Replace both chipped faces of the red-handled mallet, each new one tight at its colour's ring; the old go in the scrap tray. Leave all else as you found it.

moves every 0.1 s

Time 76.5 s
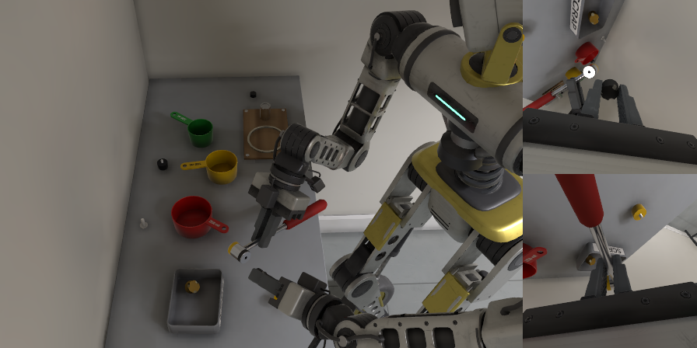C548 R500723408465582455568489427011e552725476 L499704377433533566447417487024e590641323

R499531534519499495500 L490509502461516526500
R499533526515499495500 L489509502460518526500
R500534515509499497500 L489508503460519526500
R500533507504500499500 L489508502460520525500
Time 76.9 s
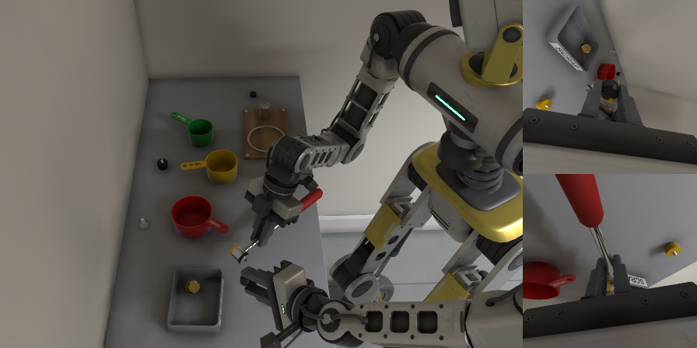C548 R500737418471591471569499427011e551725483 L494708378435545561488414550024e586642325

R500528503 L489509503460522524500
R500521501 L489508502460524523500
R501512500 L489508502461526522500
R501505499 L489508501462527522500
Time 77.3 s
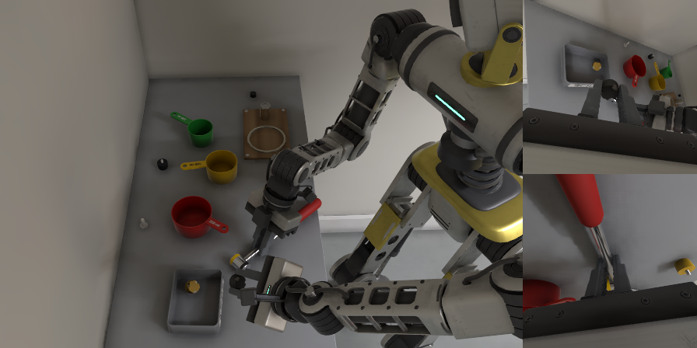C548 R500746418470591472568500427011e555726486 L489711379439557554538461584024e580639329

L490509502463528521500
R500501500500500500519 L490509502463529520500
L489508502463531518500
L489508502464532517500
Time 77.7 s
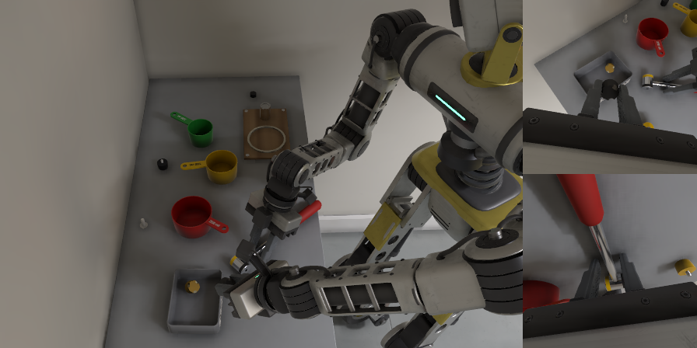C548 R500746418470591472568500427030e555726487 L484715380443568547576522561024e573636336

L490509502465533517500
L490509502465535516500
L490508502466536514500
L490507502467537513500
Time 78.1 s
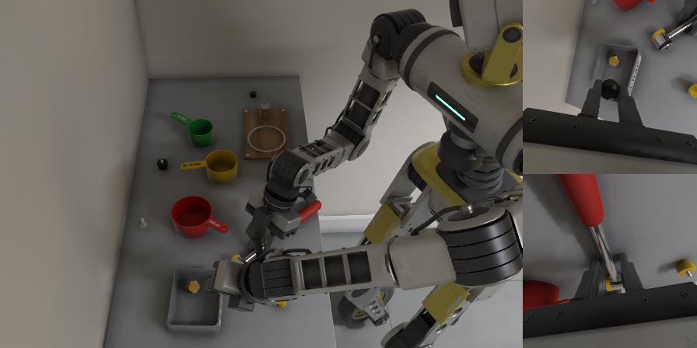C548 R500746418470591472568500427030e555726487 L480719381449577538582557494024e566635344

L490508501468538512500
L490508502469539511500e490511511
L490508502470540510500e491519506
L489508501470541509500
